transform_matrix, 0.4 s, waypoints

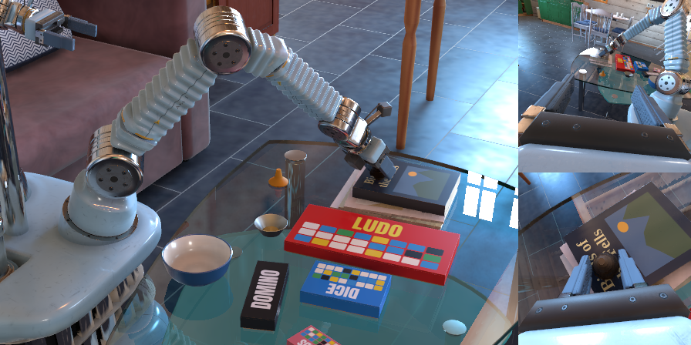R 455 -630 68, 61 -23 -76, -35 -94 0, 45. L 368 95 288, 11 -98 -16, -99 -11 1, 94. Camera -1182 -1134 984, 79 39 -48, 44 -90 0
right matrix: 0.708 -0.353 0.612 0.455 -0.266 -0.936 -0.232 -0.630 0.654 0.001 -0.756 0.068; gripper: 0.045
left matrix: 0.028 -0.993 0.111 0.368 -0.161 -0.114 -0.980 0.095 0.987 0.009 -0.163 0.288; gripper: 0.094

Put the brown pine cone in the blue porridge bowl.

right matrix: 0.710 -0.342 0.616 0.438 -0.255 -0.940 -0.228 -0.623 0.657 0.005 -0.754 0.099; gripper: 0.042
left matrix: 0.027 -0.993 0.111 0.368 -0.161 -0.114 -0.980 0.095 0.987 0.008 -0.163 0.288
